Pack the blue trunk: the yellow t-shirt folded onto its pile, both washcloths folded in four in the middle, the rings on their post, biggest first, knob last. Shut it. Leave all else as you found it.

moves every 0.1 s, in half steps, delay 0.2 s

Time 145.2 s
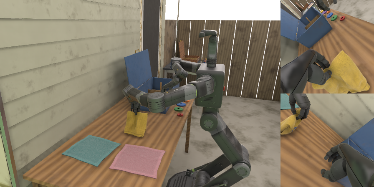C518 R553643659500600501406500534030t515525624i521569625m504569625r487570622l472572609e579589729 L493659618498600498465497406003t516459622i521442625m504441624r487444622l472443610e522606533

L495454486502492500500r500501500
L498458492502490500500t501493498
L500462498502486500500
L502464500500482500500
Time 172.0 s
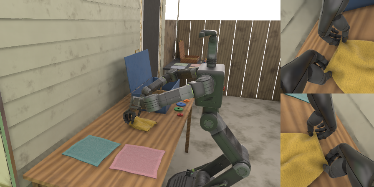C518 R495687665508600502403508475002t516541622i521559625m504556624r487552622l473554609e572613718 L484687639504600493556492418005t516461623i521440626m504441625r487446621l472445610e518615552

R526456498500500504500 L523456485504500502500
R526456498500500504500 L523456485504500502500
R528458498500500504500 L525456486504500502500
R528458496500500504500 L525456486
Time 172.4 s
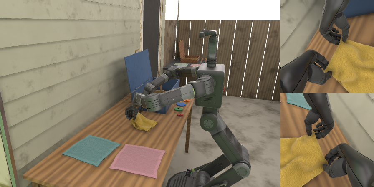C518 R499678665504600501403504475002t516541622i521559626m504556624r487552622l473554609e575608723 L488678637502600497556496418005t516461623i521440626m504442625r487447621l472445610e519611545

R528456496498500504500 L525456487502500502500e504476474
R526454496i499490497e513474519 L525456487504500502500t500491497e506476472
R524456497500500502500e509470515 L525456487
R522456495 L523454487
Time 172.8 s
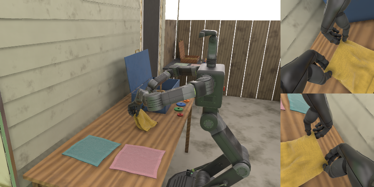C518 R503669663501600500403501475002t516541622i521560626m504556624r487552622l473554609e578605727 L493669635500600499556499417005t516461623i521440626m504442625r487447621l472445610e520608539

R524456495 L521454489
R524452495500500500500 L521452491t500491497
R522452495 L521454491
R520452495 L519452489
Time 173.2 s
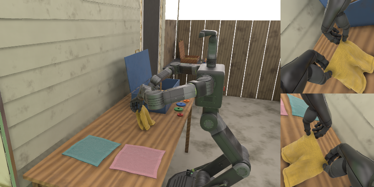C518 R508660662500600500403500475002t517541622i521560626m504556624r487552622l473554609e580600729 L497660633500600500556500417005t517460623i521439626m504442625r487447621l472445610e521604535

R516454497 L515452491i500510497l500501500
R512452499 L510450493
R508450500 L506450496
R506450502e504466504 L502450498e500470496
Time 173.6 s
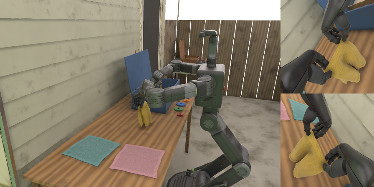C518 R511651661500600500403499475002t517541622i521560626m504556624r487552622l473554609e581595731 L500651632500600500556500417005t517460623i521439626m504442625r487447621l472445610e521600533

R502450502e504466502 L500450498
R500450502e502470500 L500450498
R500454502e502476500 L500454498
R502460502e502474498 L500460498
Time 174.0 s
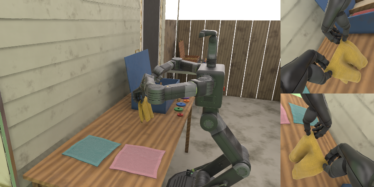C518 R512641660500600499403499475002t517541622i521560626m504556624r487552622l473554609e582589732 L501641632500600500556500417005t517460623i522439626m504442625r487447621l472446610e521595532

R502466502e504478500 L498466498
R502476502 L500476498500500502500
L500492498
hold
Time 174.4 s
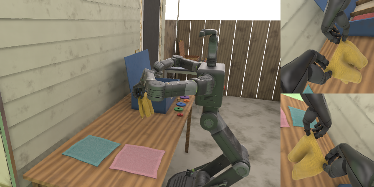C518 R512633660499600499403499475002t517541622i521560626m504556624r487552622l473554609e582584731 L501633631500600500556500417005t517460623i522439626m504442625r487447621l472446610e521590533

hold
R502500502
hold
hold
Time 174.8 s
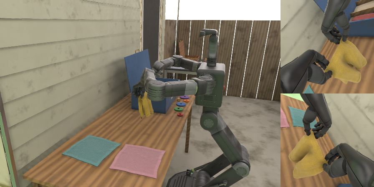C518 R512632660500600500403500475002t517541622i521560626m504556624r487552622l473554609e582584731 L501633632499600500556501417005t517460623i522439626m504442625r487447621l472446610e521590533

hold
hold
hold
hold
hold
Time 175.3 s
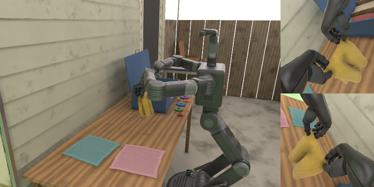C518 R512632660500600500403500475002t517541622i521560626m504556624r487552622l473554609e582584731 L501633632499600500556501417005t517460623i522439626m504442625r487447621l472446610e521590533

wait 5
R498494502 L498494500
R496486500 L498484502
R492472500 L496470508
R490462497 L495462510t499490497r500501500
R488450499 L491452511
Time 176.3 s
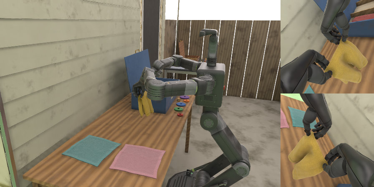C518 R511630660500600500403500475002t517541622i521559626m504556624r487552622l473554609e582583731 L501631632499600500556501417005t517460623i522439626m504442625r487447621l472446610e521589533

R486446499 L489446509i499510497
R486442503r500499500 L488442507m500505498
R486442505 L486442507
R486444507 L486444507i499510497l500501500
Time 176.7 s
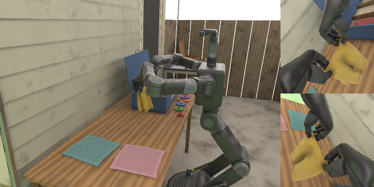C518 R508621660500600500403500475002t516541622i521559626m504556624r487552622l473554609e581579729 L499621634499600500556500417005t517461623i522440626m504442625r487448621l472446610e520585536

R484442505e495468486 L484442507t500489496
R482444507e497466486 L484442507r500501500
R482444507 L484444507i499511496e499468520
R484450507 L484448507
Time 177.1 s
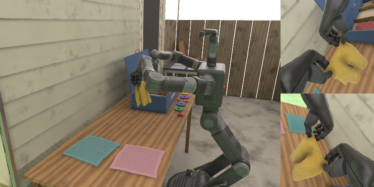C518 R505609662500600500403500475002t516541622i521559626m504556624r487551622l473554609e580574727 L495610635499600500556500417005t517461623i521440626m504442625r487448621l472446610e520581539

R486454505 L486454507
R490466505 L488466503
R494476504 L492476502
R498488502
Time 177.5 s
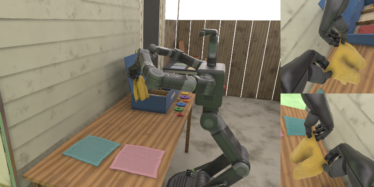C518 R501600663500600500403500475002t516541622i521559626m504556624r487551622l473554609e579569724 L492600637499600500556500417005t517461623i521440626m504442625r487449621l472446610e519575542

hold
L502500500
hold
hold
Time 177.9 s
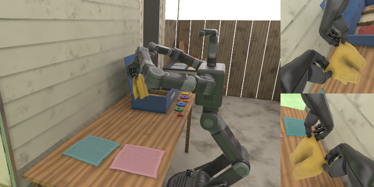C518 R500597663500600500403500475002t516541622i521559626m504556624r487551622l473554609e579568723 L491598637499600500556500417005t517461623i521440626m504442625r487449621l472446610e519574544

hold
hold
R502500500
hold
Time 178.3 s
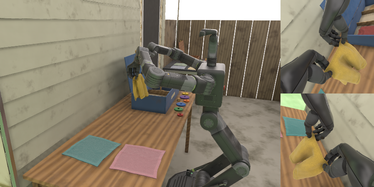C518 R500597663500600500403500475002t516541622i521559626m504556624r487551622l473554609e579568724 L491598637499600500556500417005t517461623i521440626m504442625r487449621l472446610e519574544

hold
B500499500
B500495500
B500487500
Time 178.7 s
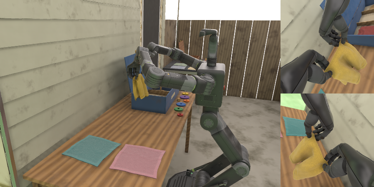C518 R500597663500600500403500475002t516541622i521559626m504556624r487551622l473554609e579568724 L491598637499600500556500417005t517461623i521440626m504442625r487449621l472446610e519574544

B500477500
B500468500
B500460500
B500453500
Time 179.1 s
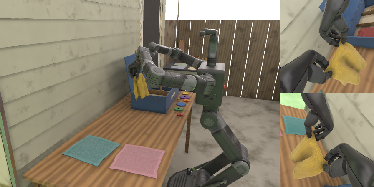C518 R503597669500600500403500475002t516541622i521559626m504556624r487551622l473554609e581568728 L493598643499600500556501417005t517461623i521440626m504442625r487449621l472446610e521574548

B500447500
B501442500
B501438500
B500436499
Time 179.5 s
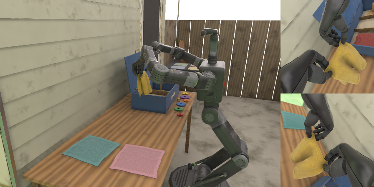C518 R510597689500600500403500475002t516541622i521559626m504556624r487551622l473554609e587568746 L501598662499600500556500417005t517461623i521440626m504442625r487449621l472446610e528574566

B500434499
B500434500
B501435501
B501437500
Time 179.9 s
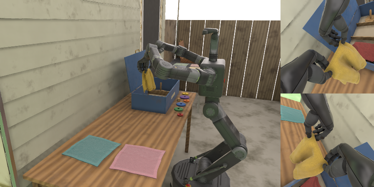C518 R520597715500600500403500475002t516541622i521559626m504556624r487551622l473554609e597568772 L510598689499600500556500417005t517461623i521440626m504442625r487449621l472446610e537574592

B501440500
B500447500
B500452500
B500459499
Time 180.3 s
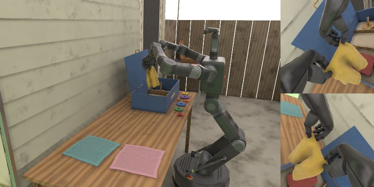C518 R529597740500600499403500475002t516541622i521559626m504556624r487551622l473554609e606568797 L520598714499600500556500417005t517461623i521440626m504442625r487449621l472446610e547574618

B500467500
B500475500
B500484500
B500493500
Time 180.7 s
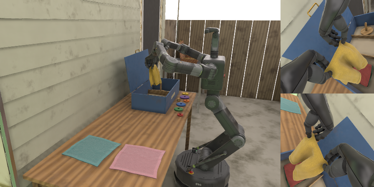C518 R535597756500600499403500475002t516541622i521559626m504556624r487551622l473554609e613568814 L526598730499600500556500417005t517461623i521440626m504442625r487449621l472446610e553574635

hold
hold
hold
hold
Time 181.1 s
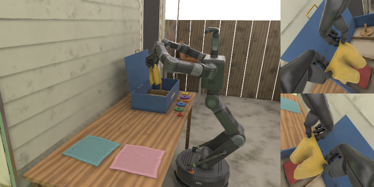C518 R536597758500600500403500475002t516541622i521559626m504556624r487551622l473554609e614568818 L526598732499600500556500417005t517461623i521440626m504442625r487449621l472446610e555574638

hold
hold
hold
hold
